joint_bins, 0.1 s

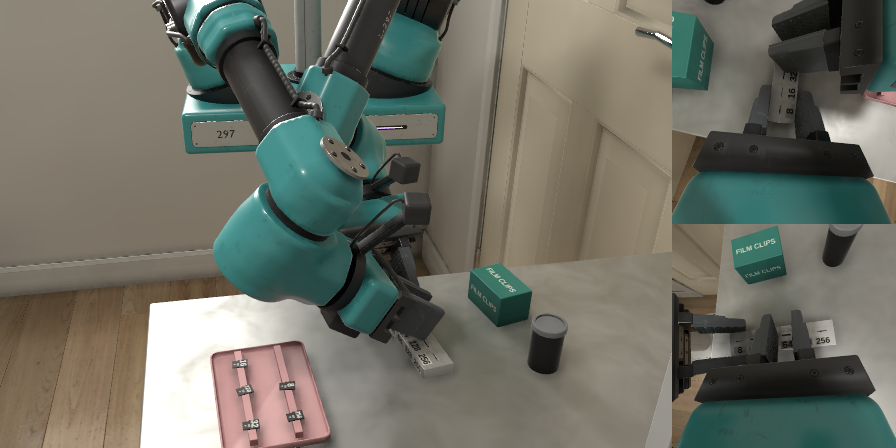R joints -10 80 33 35 76 78, 793 56 35, -18 79 -59, 97 23 0, 20. L joints -20 61 91 63 -44 129, 729 38 24, 79 18 -58, 23 -97 0, 32. Camera 1397 -92 481, -87 9 -48, 10 99 0

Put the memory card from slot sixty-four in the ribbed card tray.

128 128 128 128 128 128 22 128 128 128 128 128 128 59
